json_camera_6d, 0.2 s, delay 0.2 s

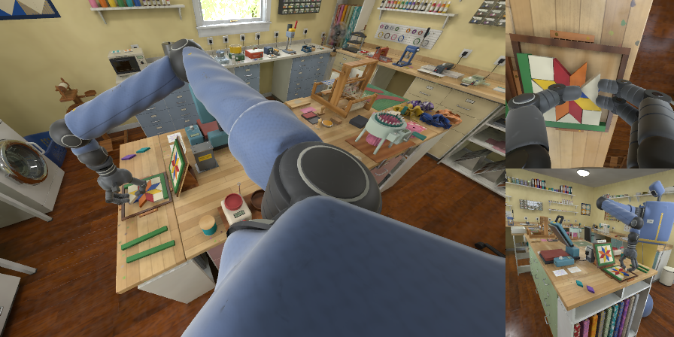R -557 132 784, 1 68 73, -87 37 -33, 23, tips 0 -24 159, 15 22 160, -15 21 161. Base. Head -63 47. Camera 720, 0 -68 -74
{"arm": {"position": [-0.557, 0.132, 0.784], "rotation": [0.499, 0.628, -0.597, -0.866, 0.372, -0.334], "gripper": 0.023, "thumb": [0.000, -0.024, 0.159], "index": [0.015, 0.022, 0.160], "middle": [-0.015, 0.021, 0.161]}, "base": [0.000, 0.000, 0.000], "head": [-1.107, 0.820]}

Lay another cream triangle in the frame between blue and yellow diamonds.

{"arm": {"position": [-0.594, 0.128, 0.804], "rotation": [0.458, 0.653, -0.602, -0.889, 0.339, -0.309], "gripper": 0.008, "thumb": [0.000, -0.021, 0.157], "index": [0.015, 0.019, 0.159], "middle": [-0.015, 0.018, 0.160]}, "base": [0.000, 0.000, 0.000], "head": [-1.104, 0.821]}
